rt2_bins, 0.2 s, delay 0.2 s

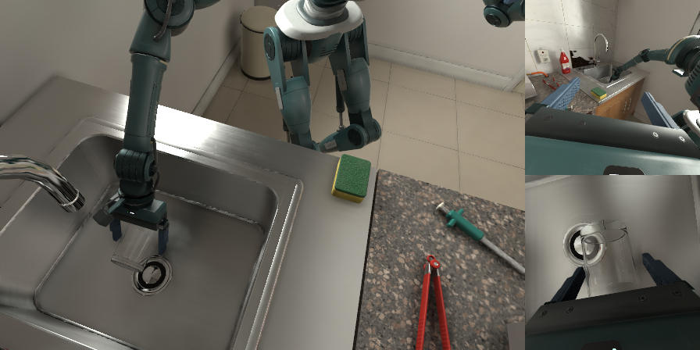R 347 -746 675, 30 -29 -91, -68 -73 0, 102. L 422 84 1094, -6 -100 -7, -99 7 -14, 110. Camera 683 -651 1367, -46 30 -84, 46 89 7

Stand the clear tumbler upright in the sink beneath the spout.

0 128 128 128 128 128 128 37 128 128 128 128 128 128 0
